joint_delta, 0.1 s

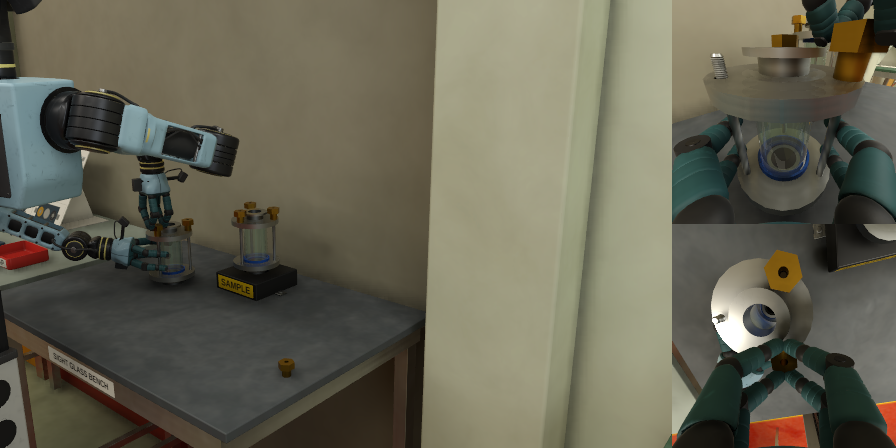R joints 71 16 -83 93 -109 92 8, 431 3 172, 0 0 -100, -37 -93 0, 0, tips 19 -7 129, 19 6 129, -19 7 130, -19 -6 129. L joints 18 39 -67 89 -142 -16 -92, 469 22 74, 62 -77 -17, -78 -63 0, 84, tips 19 50 132, 19 -51 132, -19 -51 132, -19 50 132. Torso joints 841. Base. Camera -738 -1191 617, 84 48 -27, 50 -87 0

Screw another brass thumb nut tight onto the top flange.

R468494539500470531865500t499508496i500488494m500486493r500511494 L498502503504502504499485t500479501i500532499m500529499r500474499 T499 B500500500
